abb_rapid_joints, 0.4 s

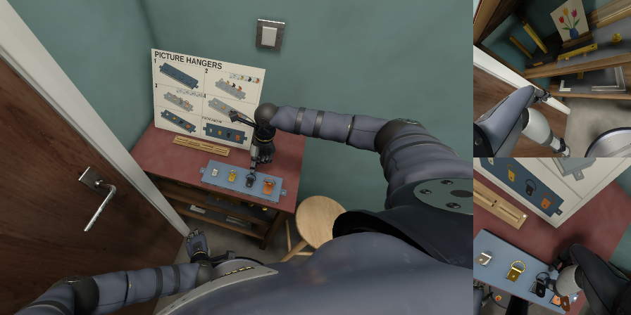R joints 44 48 -68 97 66 -83 87, 425 -212 899, -53 44 -72, 52 -51 -69, 5, tips 15 33 124, 16 61 126, 6 43 74, -10 40 66, -22 39 59. L joints 27 14 -114 72 -16 -64 121, 291 45 641, 0 0 -100, -100 0 0, 96, tips 15 12 123, 21 -106 124, 4 -106 125, -13 -107 122, -28 -104 102. Torso joints 837. Base. Head -21 57. Camera 115 -26 1535, 50 -20 -84, -37 -93 0
T_ROB_R: MoveAbsJ [44.4,48.3,-68.0,96.8,66.0,-82.7,86.9], vmax, fine, tool0;
T_ROB_R: g_MoveTo 4.5;
T_ROB_R: Set_thumb [14.9,32.7,124.3];
T_ROB_R: Set_index [15.6,61.2,125.7];
T_ROB_R: Set_middle [6.1,43.3,74.1];
T_ROB_R: Set_ring [-9.5,40.1,65.6];
T_ROB_R: Set_little [-21.6,39.3,59.3];
T_ROB_L: MoveAbsJ [27.3,14.1,-114.1,72.2,-16.2,-64.2,121.4], vmax, fine, tool0;
T_ROB_L: g_MoveTo 96.0;
T_ROB_L: Set_thumb [15.1,12.0,123.1];
T_ROB_L: Set_index [21.1,-105.7,124.2];
T_ROB_L: Set_middle [4.0,-106.2,125.3];
T_ROB_L: Set_ring [-12.5,-106.9,121.5];
T_ROB_L: Set_little [-28.1,-104.4,102.2];
Set_torso [837.3];
Set_base [0.0,0.0,0.0];
Set_head [-21.5,57.5];

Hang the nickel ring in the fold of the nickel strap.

T_ROB_R: MoveAbsJ [50.1,42.7,-68.7,96.2,58.8,-87.3,90.8], vmax, fine, tool0;
T_ROB_R: g_MoveTo 4.8;
T_ROB_R: Set_thumb [14.9,32.4,124.4];
T_ROB_R: Set_index [15.6,60.7,125.1];
T_ROB_R: Set_middle [6.0,43.2,74.1];
T_ROB_R: Set_ring [-9.5,40.0,65.6];
T_ROB_R: Set_little [-21.3,39.4,58.8];
T_ROB_L: MoveAbsJ [27.3,14.2,-114.1,72.2,-16.2,-64.0,121.5], vmax, fine, tool0;
Set_base [0.1,0.0,0.0];
Set_head [-21.4,57.4];
